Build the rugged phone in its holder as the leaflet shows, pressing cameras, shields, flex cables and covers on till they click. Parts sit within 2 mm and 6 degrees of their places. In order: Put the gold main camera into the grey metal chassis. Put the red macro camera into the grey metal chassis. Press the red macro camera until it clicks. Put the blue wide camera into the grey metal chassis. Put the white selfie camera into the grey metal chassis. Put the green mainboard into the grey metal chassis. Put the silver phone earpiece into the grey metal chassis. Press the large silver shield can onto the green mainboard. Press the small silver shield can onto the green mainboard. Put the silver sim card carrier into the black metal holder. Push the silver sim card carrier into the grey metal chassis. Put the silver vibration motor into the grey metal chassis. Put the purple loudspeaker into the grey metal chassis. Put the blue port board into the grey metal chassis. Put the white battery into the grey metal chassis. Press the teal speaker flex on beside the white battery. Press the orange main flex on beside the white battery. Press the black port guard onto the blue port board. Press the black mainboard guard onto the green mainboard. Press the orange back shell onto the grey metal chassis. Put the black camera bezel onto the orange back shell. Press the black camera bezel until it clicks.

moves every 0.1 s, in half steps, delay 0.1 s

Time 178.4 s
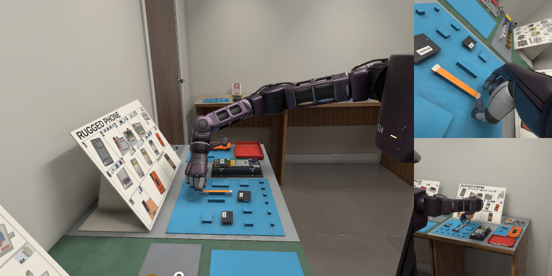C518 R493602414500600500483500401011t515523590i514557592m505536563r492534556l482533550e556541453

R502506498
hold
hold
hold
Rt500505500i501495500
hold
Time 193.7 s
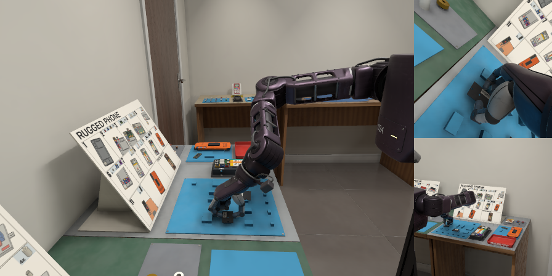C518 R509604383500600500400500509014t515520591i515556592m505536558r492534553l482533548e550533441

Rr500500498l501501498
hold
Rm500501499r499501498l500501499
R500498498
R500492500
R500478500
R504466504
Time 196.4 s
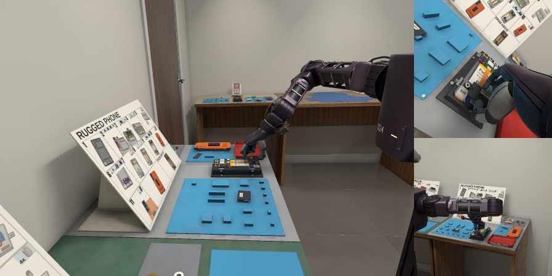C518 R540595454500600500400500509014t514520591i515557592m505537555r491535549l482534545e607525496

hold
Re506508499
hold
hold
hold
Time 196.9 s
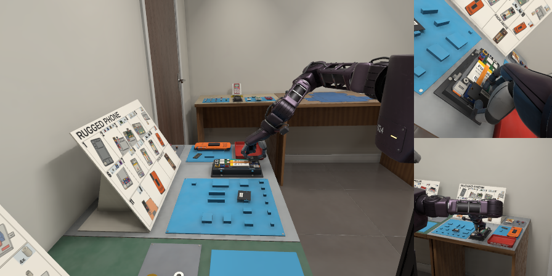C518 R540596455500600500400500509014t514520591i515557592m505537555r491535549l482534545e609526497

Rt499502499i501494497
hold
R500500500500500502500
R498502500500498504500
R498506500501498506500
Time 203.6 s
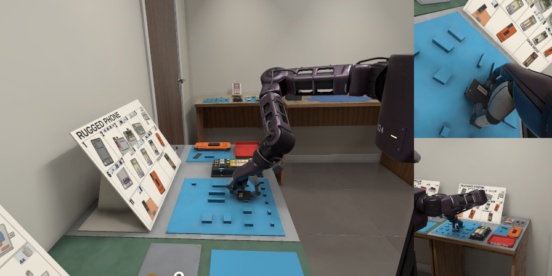C518 R524604408500600500402500520022t513515590i514562591m505537560r492534554l482533549e559528462

Ri500495499m500500497l500500498
Rt500504499r500500498
Rm500500497r500500498l500500498
Rl501501498
R502498500
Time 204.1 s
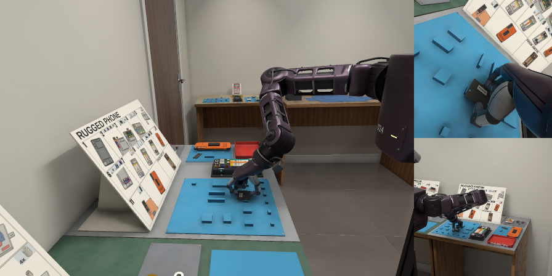C518 R524604408500600500402500520021t513516590i514562591m505537556r492533551l482533546e559528462

R502492500r500501499l500501499
R502478500
R498464504
R494456525500498500500e518462527
R488458549500496500500r500501499e532456544
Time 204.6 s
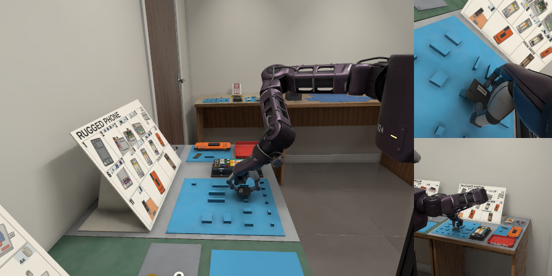C518 R524600409500600500402500520021t513516591i514561591m505537556r492534550l482534545e559526463

R482472578500494500500
R478486596500494500500
R475496608500494500500
R473496611500492500500e572506566
R473498609500492502500e571506560
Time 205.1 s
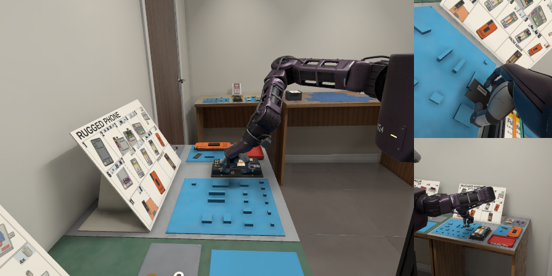C518 R519595430500600500401500515021t513516591i514562592m505537556r492535549l482534545e571519477

R477500606500494502500e562510547
R478498596500494502500e553508538
R483500582e538508525
R485502561502498500500e523504514
R490504545
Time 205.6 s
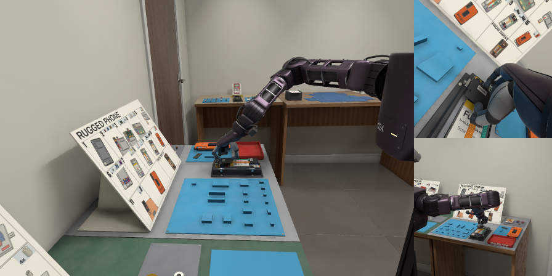C518 R514595454500600500400500510021t513516591i514562592m505537556r492535549l482534545e585521488

R494502525
hold
hold
hold
R500500498500498500500
hold
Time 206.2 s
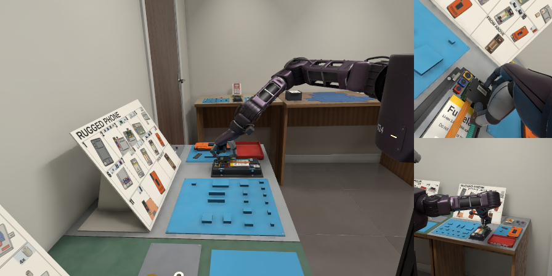C518 R513596458500600500400500510021t513516591i514562592m505537556r492535549l482534545e587521489

hold
hold
R502502498504500504500
R500504498508498505500
R500506498
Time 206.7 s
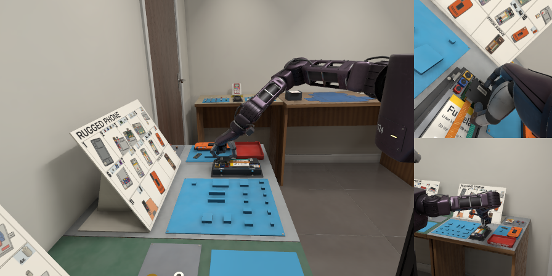C518 R513596458499600502400499509021t513516591i514562592m505537556r492535549l482534545e587521489

R500506496
R500508498
R500506498
R502506498
R502508498
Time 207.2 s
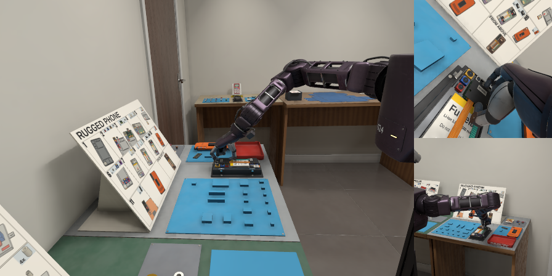C518 R512598458498600504400497508021t513516591i514562592m505537556r492535549l482534545e587523488

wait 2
R500502498
R500500500t500502500i501496499
Rt500501500i500498500
Rt500499500i500501500
R500500498t499497500i500504500
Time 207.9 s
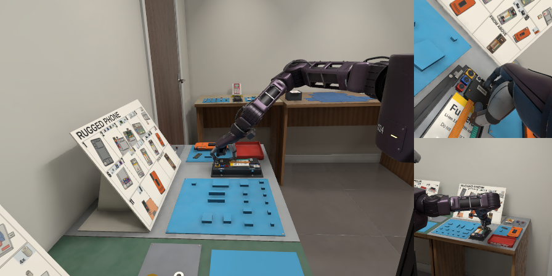C518 R513598458498600504400497508021t514516591i514562592m505537556r492535549l482534545e587523489

Rt499496500i499504500
hold
hold
hold
R502488498t500499500
R502478498
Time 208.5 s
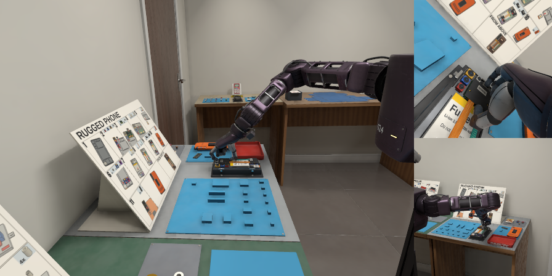C518 R512598458498600504400498508026t513512590i513566592m505537556r492535549l482534545e586523488

R502470498m500500502r500500501l500500501
R502472498t500501500m500500504r500500503l500500502
R500480498m500500505l500500503
Rm500500504r500500503
Rm500500503
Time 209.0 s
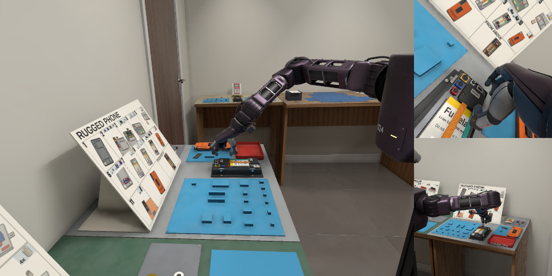C518 R513593458498600504400497508026t513513590i513566592m505537560r492535552l482534547e588521489

Rr500500502l500500501
R502500498l500500501
Rt501499501i500501501
Rt501496507i499506508
Rt502488512i499515512r500499501
Rt501482511i500518510
Rt500483506l501499501
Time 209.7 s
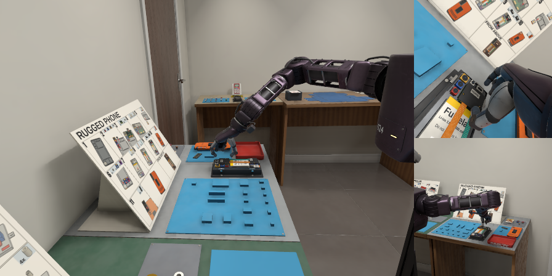C518 R513593458498600504400498508035t514508598i512574600m505537562r492535554l482534549e588521489

Ri501505501
Rt498495500i500504500
Rt499497499
hold
hold
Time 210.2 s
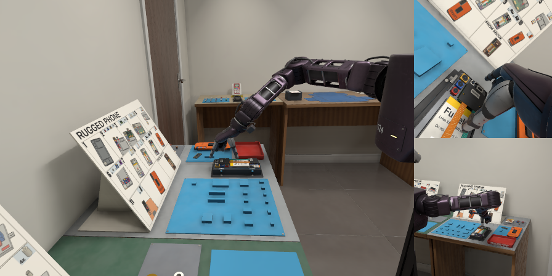C518 R513593458498600504400498508060t513490603i513588604m505537562r492534555l482533550e588521489

R499492508t500512501i500492501
R498486520t499508503i500495502
R494486545t500504501i500497500e523502512
R490492567t500505500i500500499
R487498589498500500500t500500499i500501499
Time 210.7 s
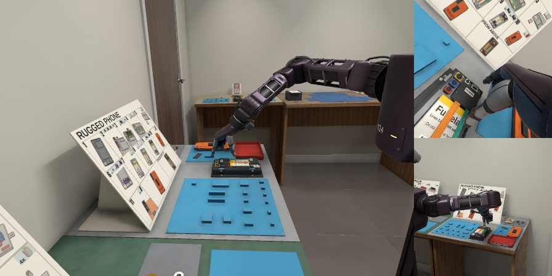C518 R512591462498600504400498508049t513497605i513580606m505537562r492534555l482533550e590520490

R485498604t500501499i500502499
R483498612498502498500t500501499i500503498e515508507
R482498616498502498500i500503498
R481500614t500503500i500505499
R483500608498500500500t500510501i500497501m500500498r500500499l500500499
